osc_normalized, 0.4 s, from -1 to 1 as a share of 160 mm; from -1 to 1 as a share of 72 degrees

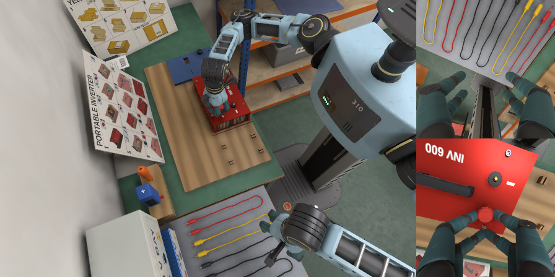R 414 -243 103, 0 1 -100, -27 96 0, 20, tips 17 -18 131, 19 18 131, -19 4 126, -19 -6 126. L 419 242 183, 0 0 -100, 43 -90 0, 66, tips 18 41 131, 19 -41 131, -19 -41 131, -19 41 131. Base. Camera 578 235 896, -10 -43 -90, -93 36 -6

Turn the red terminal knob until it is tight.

[0.007, -0.030, -0.001, 0.000, -0.002, -0.223, 0.96, 0.001, -0.016, 0.008, -0.006, 0.012, 0.012, 0.000, 0.014, 0.014, 0.000, -0.020, 0.014, 0.006, 0.000, -0.002, 0.000, 0.000, 0.000, -0.19, 0.000, 0.000, 0.000, 0.000, 0.000, 0.000, 0.000, 0.000, 0.000, 0.000, 0.000, 0.000, 0.000, 0.000, 0.000]
